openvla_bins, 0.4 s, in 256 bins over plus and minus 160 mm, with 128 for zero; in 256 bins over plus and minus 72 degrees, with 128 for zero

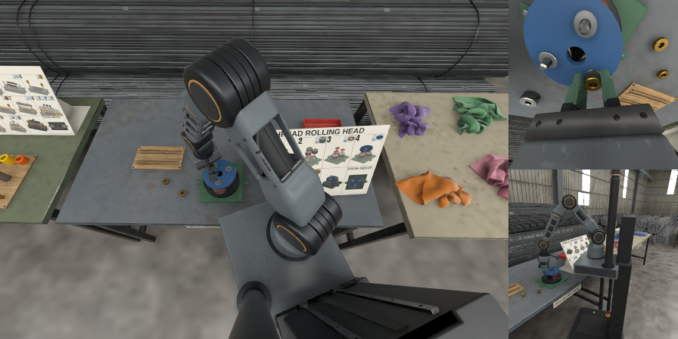R -172 -15 775, 0 46 89, -84 48 -25, 25. Base. Head -20 63. Camera 800, 0 -46 -89

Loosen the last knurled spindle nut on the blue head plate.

128 128 128 128 128 128 110 128 128 128 128 128
